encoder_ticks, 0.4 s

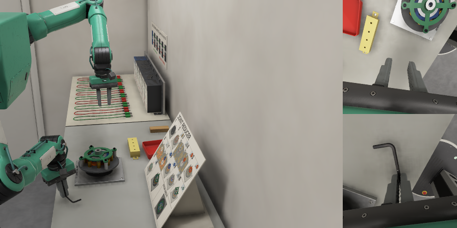R joints 33 47 -90 127 28 -76 138, 296 -151 31, 10 9 -99, -78 -61 -13, 4. L joints 109 46 -127 130 -95 64 11, 422 198 262, 0 0 -100, -94 -34 0, 31. Torso joints 812. Base. Camera 609 -1414 843, 6 93 -37, 100 -6 1
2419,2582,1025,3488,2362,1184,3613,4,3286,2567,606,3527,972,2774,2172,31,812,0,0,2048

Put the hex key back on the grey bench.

2411,2578,1017,3464,2348,1206,3611,0,3286,2567,606,3527,972,2774,2173,31,812,0,0,2048
